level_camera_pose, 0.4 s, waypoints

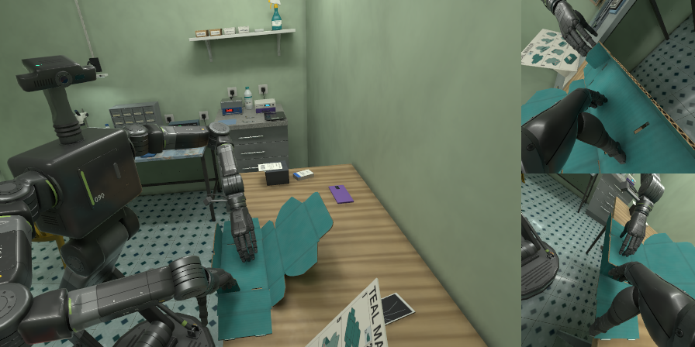R -178 641 563, 1 100 0, 21 0 98, 96, tips 16 -12 123, 21 106 124, 4 105 126, -13 107 122, -28 102 103. L -110 684 825, 19 98 -2, -5 3 100, 96, tips 14 12 122, 20 -105 124, 3 -106 125, -12 -107 122, -28 -104 103. Base. Camera 1548, -4 44 90, 100 8 0
R455660391501600500521500598096t500500500i500500500m500500500r500500500l500500500 L472671456519598498495503600096t500500500i500500500m500500500r500500500l500500500 B500500500

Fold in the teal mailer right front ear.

R459661403500600500506500600096m500502499r500501499l499503498 L472674457517598500495500600096t501499500i501500501m501500501r500499500
